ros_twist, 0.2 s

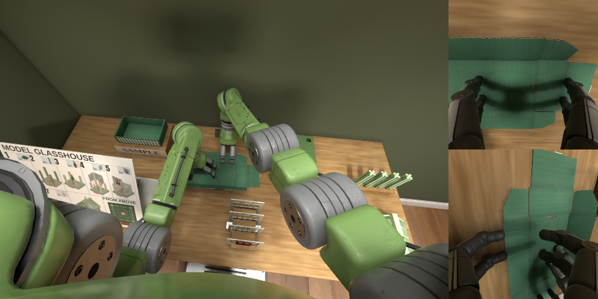R 496 51 794, -39 -3 -92, -92 -7 40, 50, tips 18 -34 131, 18 31 131, -18 32 131, -18 -34 131. L 420 167 793, 0 0 -100, -5 100 0, 126, tips 18 75 146, 18 -74 147, -18 -74 146, -18 74 146. Base. Head 8 60. Camera 97 11 1560, 49 7 -87, 14 -99 0

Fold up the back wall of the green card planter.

right_twist: {linear: {x: 0.000, y: 0.001, z: 0.004}, angular: {x: 0.00, y: 0.02, z: 0.00}}
right_gripper: {position: 0.035}
right_thumb: {thumb_x: 0.000, thumb_y: 0.000, thumb_z: 0.000}
right_index: {index_x: 0.000, index_y: 0.000, index_z: 0.000}
right_middle: {middle_x: 0.000, middle_y: 0.000, middle_z: 0.000}
right_ring: {ring_x: 0.000, ring_y: 0.000, ring_z: 0.000}
left_twist: {linear: {x: 0.000, y: 0.000, z: 0.000}, angular: {x: 0.00, y: 0.00, z: 0.00}}
left_gripper: {position: 0.118}
left_thumb: {thumb_x: 0.000, thumb_y: 0.000, thumb_z: 0.000}
left_index: {index_x: 0.000, index_y: -0.005, index_z: 0.000}
left_middle: {middle_x: 0.000, middle_y: 0.000, middle_z: 0.000}
left_ring: {ring_x: 0.000, ring_y: 0.000, ring_z: 0.000}
cmd_vel: {linear: {x: 0.000, y: 0.000}, angular: {z: 0.00}}
head: {pan: 0.00, tilt: 0.00}
